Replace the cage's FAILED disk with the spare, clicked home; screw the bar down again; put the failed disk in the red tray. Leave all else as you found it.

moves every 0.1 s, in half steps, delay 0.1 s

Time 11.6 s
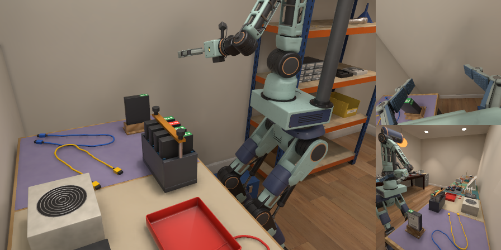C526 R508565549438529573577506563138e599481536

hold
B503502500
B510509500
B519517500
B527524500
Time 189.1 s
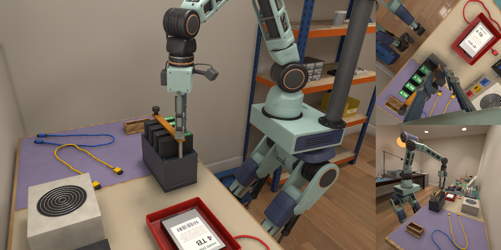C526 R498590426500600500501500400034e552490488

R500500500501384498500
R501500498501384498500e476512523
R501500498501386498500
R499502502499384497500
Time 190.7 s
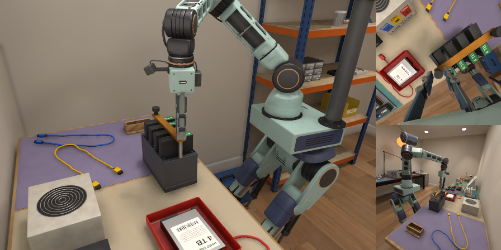C526 R498589426500600500488500599034e526510509

hold
R500500500500500500466
R500500500500500500500
R500500500
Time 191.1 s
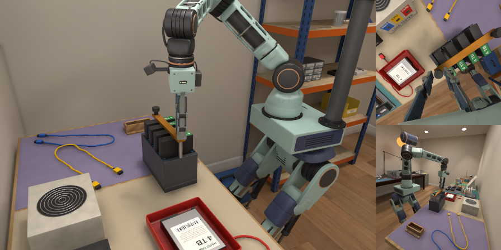C526 R498589426500600500488500599031e526510509

hold
hold
hold
R500500500500508500500
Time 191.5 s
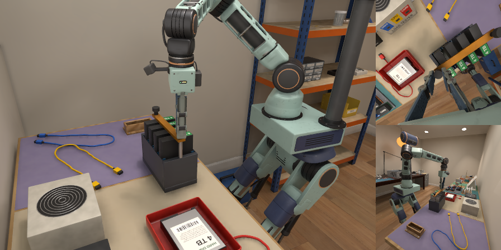C526 R498589426500600500489500599023e526510509

R500500500500548500500
R500500500500592500500
R500500500499612502500e533464481
R500500500501616503500
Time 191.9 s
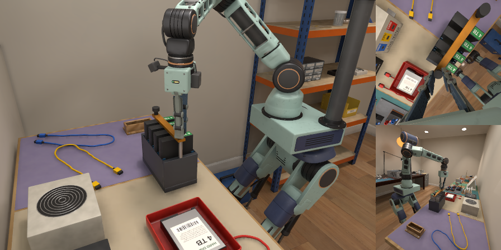C526 R498590426501600500535500594023e530506507

R499500502501614503500
R501500503501616503500
R501500503502614504500e538472474
R501498503502616504500
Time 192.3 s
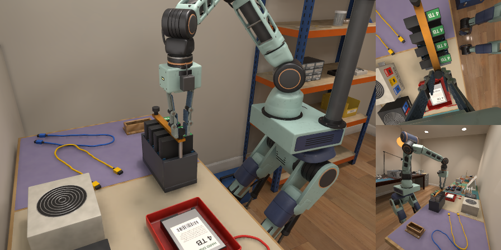C526 R498590426501600499594499534023e537499501

R501498503502616504500
R501498503502616504500
R501498503502614504500
R501498503502612504500e526484478
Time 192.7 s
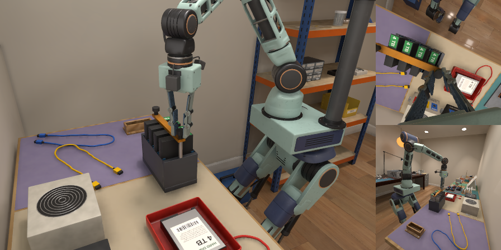C526 R498590426501600499586499449023e545494495

R501498503502614504500
R501498503503616502500
R501498503503614502500
R501498503503614502500
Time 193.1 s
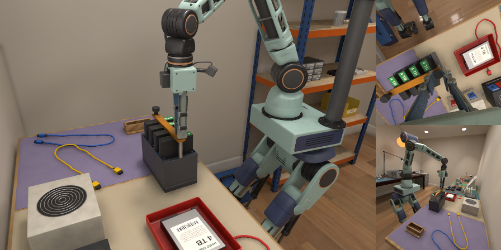C526 R497590426501600499516499401023e550491490

R501498503503614502500
R501498503503614502500e514496485
R501498503503616502500
R501498503502616501500
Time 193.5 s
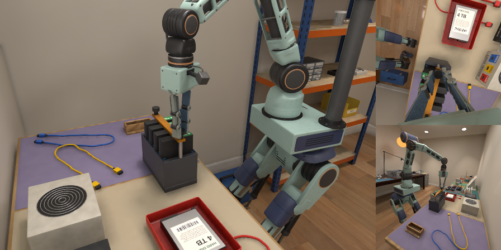C526 R498590426500600499436500423023e554489486

R501498503502616501500
R501498503502614501500
R501498503502614501500
R499498502502606501500
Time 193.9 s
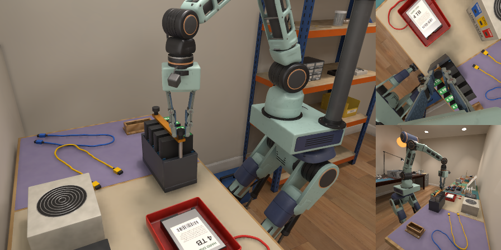C526 R498590426501600499400501501023e557489483

R499498502502566501500
R499498502502524501500
hold
hold
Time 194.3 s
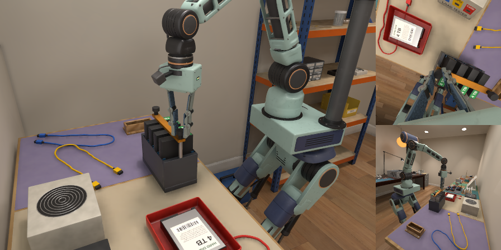C526 R498590426501600499408501540023e558488481

R499498502502500501511
hold
hold
hold
R501502498502472501500e493500507
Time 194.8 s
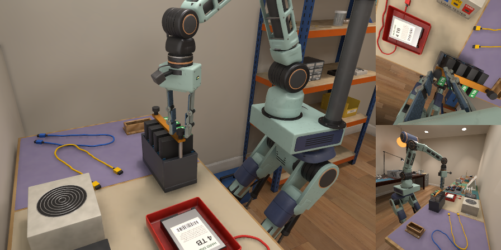C526 R497590426500600500409500540034e558488481

R500502500500426500500
R499500502501396498500
R500500500501388498500
R501500498501384498500
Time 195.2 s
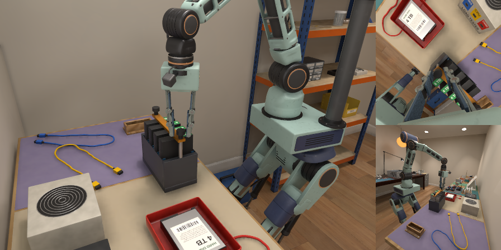C526 R497590426500600500400500495034e556489483

R500500500499386497500
R500498500499386497500e484506521
R500500500498386499500
R499500502500386500500
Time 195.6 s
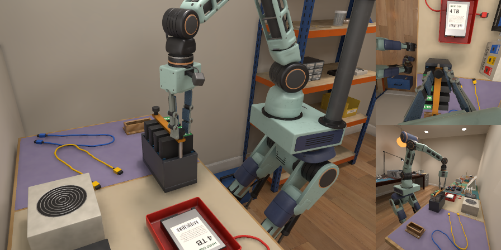C526 R498590426500600500440500420034e554489486

R500500500501386498500
R500500500501386498500e480508520
R500500500501384498500
R500500500501384498500
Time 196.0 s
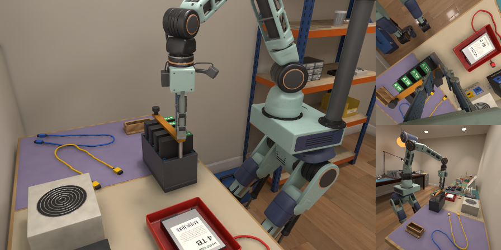C526 R497590426500600500533500406034e549491491

R501500498499386497500e475514524
R500500500499386497500
R499500502501386498500
R501500498501384498500e468520527
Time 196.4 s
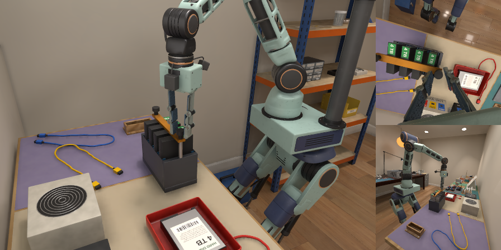C526 R498590426500600500589500455034e545493495

R501502498499384497500
R500502500499386497500
R500500500501386498500e466528528
R501500498500386500500
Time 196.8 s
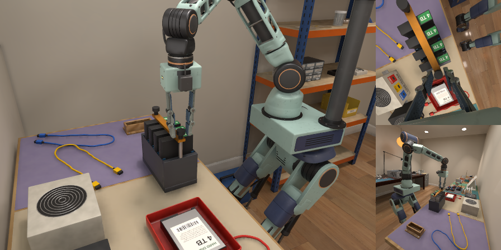C526 R498590426500600500592500540034e538498501

R500502500499386497500
R503502499501384498500e460540526
R498502499501384498500
R500500500499412497500
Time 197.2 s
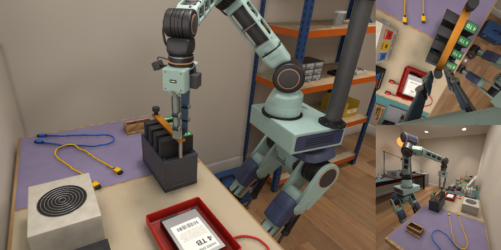C526 R498589426500600500529500596034e530506506

R500500500498458499500
hold
hold
hold
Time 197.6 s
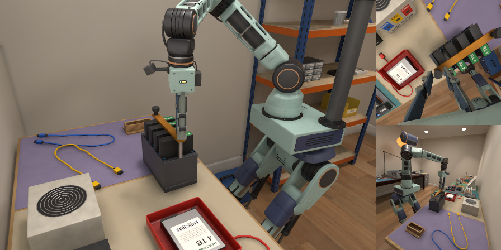C526 R498589427500600500488500599034e526510509

R501500498500502500466
hold
R500500500
hold
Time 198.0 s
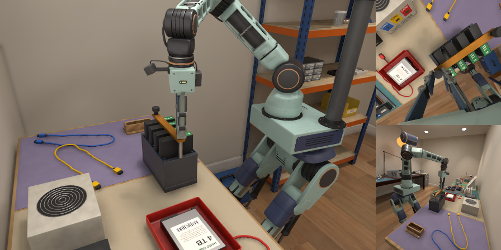C526 R498589426500600500489500599024e526510509

hold
hold
R498500499500526500500
R500500500500572500500
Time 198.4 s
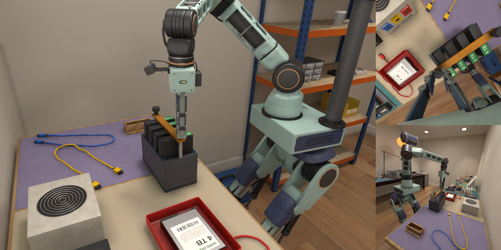C526 R498589426500600500492500600023e526510509

R500500500501604503500e532466480
R499500502501614503500
R499500502501616503500
R499500502501614503500
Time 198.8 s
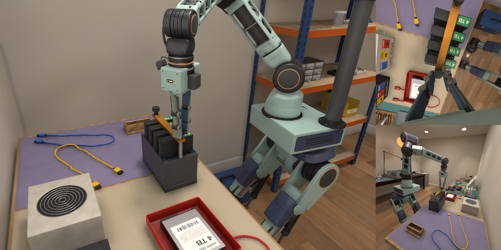C526 R498590426501600500563500578023e532503505

R498500503501616503500
R500500504501616503500e536472473
R500500504502614504500
R500500504502616504500
